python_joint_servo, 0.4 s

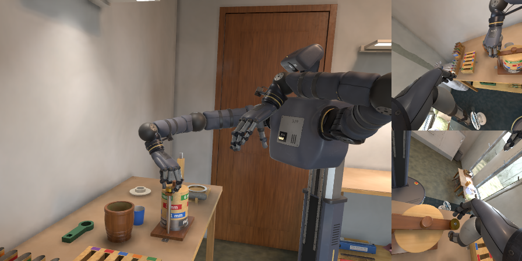R joints 81 21 -86 55 121 -84 -88, 575 -87 190, 0 1 -100, -47 89 1, 38, tips 15 20 124, 24 73 125, 7 73 125, -10 40 66, -21 39 60. L joints 116 50 -88 136 80 -90 85, 401 143 382, 0 0 -100, -100 0 0, 96, tips 15 12 123, 21 -106 124, 4 -106 125, -13 -107 122, -28 -104 102. Torso joints 747. Base. Camera 914 846 528, -42 -90 -12, -91 42 4
right.servo_j([1.418, 0.372, -1.504, 0.953, 2.108, -1.461, -1.533])
right.gripper.move(0.038)
right.move_thumb(0.015, 0.020, 0.124)
right.move_index(0.024, 0.073, 0.125)
right.move_middle(0.007, 0.073, 0.125)
right.move_ring(-0.010, 0.040, 0.066)
right.move_little(-0.021, 0.039, 0.060)
left.servo_j([2.018, 0.876, -1.540, 2.367, 1.405, -1.578, 1.489])
left.gripper.move(0.096)
left.move_thumb(0.015, 0.012, 0.123)
left.move_index(0.021, -0.106, 0.124)
left.move_middle(0.004, -0.106, 0.125)
left.move_ring(-0.013, -0.107, 0.122)
left.move_little(-0.028, -0.104, 0.102)
torso.move(0.747)
base.move(0.000, 0.000, 0.000)

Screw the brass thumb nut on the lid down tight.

right.servo_j([1.461, 0.174, -1.596, 0.642, 2.135, -1.740, -1.992])
left.servo_j([2.018, 0.871, -1.540, 2.366, 1.405, -1.579, 1.493])
